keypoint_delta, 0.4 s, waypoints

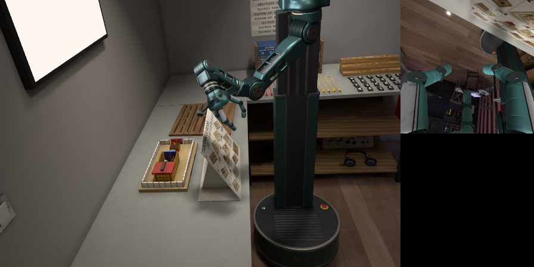R 68 631 1210, 50 87 -5, 20 -5 98, 70, tips 0 -43 153, 37 22 152, -37 21 152. Base. Camera 992, -6 48 87, 99 11 0

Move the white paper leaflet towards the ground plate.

done
